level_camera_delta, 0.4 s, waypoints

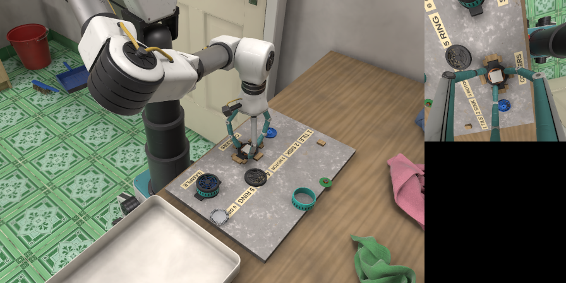R 98 747 762, 0 100 0, -8 0 100, 48, tips 0 -30 200, 26 15 200, -26 16 200. Base. Camera 782, 0 69 73, 100 1 0

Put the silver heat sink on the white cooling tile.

R491456476500500500512t500494500i505503500m495503500 B500500500
